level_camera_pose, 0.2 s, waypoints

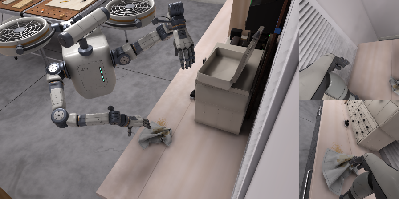R -160 1079 887, 5 100 2, 84 -5 54, 96, tips 15 -9 124, 21 103 125, 4 105 125, -12 102 122, -28 101 104. L 85 668 951, 0 100 0, -23 0 97, 96, tips 15 9 124, 21 -103 125, 4 -104 125, -13 -103 122, -28 -102 104. Camera 1207, -6 69 72, 100 9 0
R460770472505600502584495554096t500500500i500500500m500500500r500500500l500500500 L521667488500600500477500597096t500500500i500500500m500500500r500500500l500500500

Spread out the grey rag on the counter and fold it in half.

R461771472505600502584495554088t500505501i500494501m500495500r500495500l500496503 L514677483500600500488500599087t500494500i500506501m500505500r500505500l500505503
